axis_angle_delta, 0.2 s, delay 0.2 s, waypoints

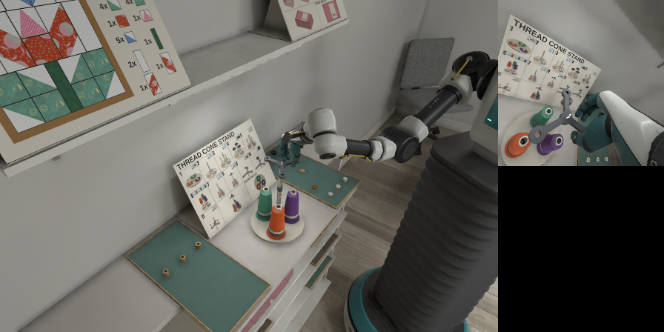R 593 -270 290, -1 -2 -100, 13 -99 2, 26, tips 15 26 125, 24 67 125, 6 67 125, -10 41 64, -22 40 58. Base. Camera 1047 504 941, -29 -74 -61, -93 36 1

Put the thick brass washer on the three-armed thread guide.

position: -3.2 -0.6 3.3; rotation: -0.18 -0.22 -0.96 0.8; gripper: 3.6; thumb: 0.0 -0.4 0.0; index: 0.0 0.5 0.0; middle: 0.0 0.6 0.0; ring: 0.0 -0.1 0.2; little: 0.0 0.0 0.1
base: 0.0 0.0 0.0
